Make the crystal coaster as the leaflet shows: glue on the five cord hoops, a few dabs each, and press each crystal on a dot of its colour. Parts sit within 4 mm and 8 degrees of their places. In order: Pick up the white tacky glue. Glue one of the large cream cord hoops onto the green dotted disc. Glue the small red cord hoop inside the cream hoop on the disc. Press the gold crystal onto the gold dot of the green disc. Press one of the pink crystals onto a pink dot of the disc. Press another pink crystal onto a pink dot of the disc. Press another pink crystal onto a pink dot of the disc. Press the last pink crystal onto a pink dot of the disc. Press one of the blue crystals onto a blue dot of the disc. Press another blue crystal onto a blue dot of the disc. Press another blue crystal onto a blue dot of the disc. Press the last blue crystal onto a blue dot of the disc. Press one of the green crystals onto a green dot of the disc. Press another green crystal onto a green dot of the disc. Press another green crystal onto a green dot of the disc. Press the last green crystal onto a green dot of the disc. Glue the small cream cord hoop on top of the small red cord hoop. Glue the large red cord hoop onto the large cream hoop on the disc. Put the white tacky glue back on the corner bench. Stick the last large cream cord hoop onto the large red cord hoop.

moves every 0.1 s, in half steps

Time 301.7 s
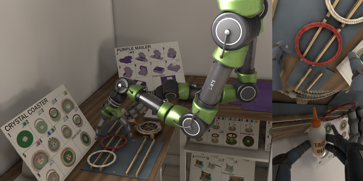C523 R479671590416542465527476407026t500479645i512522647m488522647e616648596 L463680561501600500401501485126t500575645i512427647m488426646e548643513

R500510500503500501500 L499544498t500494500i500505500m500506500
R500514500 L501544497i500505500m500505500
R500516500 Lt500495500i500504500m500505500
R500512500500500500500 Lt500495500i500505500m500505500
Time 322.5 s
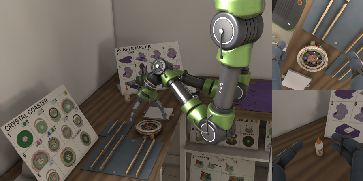C523 R484656665442535574579499562060t500461645i512537646m488538647e608648599 L503663565501600501401501485126t500575645i512426646m488426646e565647506

L502472460
L502486479
hold
hold
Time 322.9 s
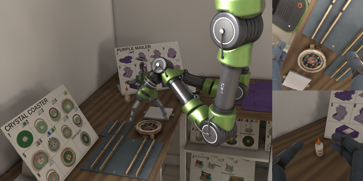C523 R484655665442535574579499562060t500461645i512537646m488538647e608648599 L503661561501600501401501485126t500575645i512426646m488426646e565647504

hold
hold
hold
hold
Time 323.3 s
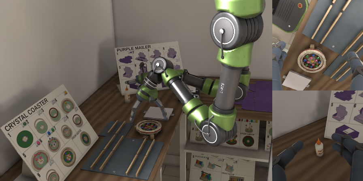C523 R484655665442535574579499562060t500461645i512537646m488538647e608648599 L503661561501600500401501485126t500575645i512426646m488426646e565647504

hold
hold
hold
hold
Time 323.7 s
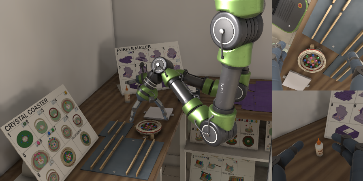C523 R484656665442535574579499562060t500461645i512537646m488538647e608648599 L503661561501600500401501485126t500575645i512426646m488426646e565647504

done
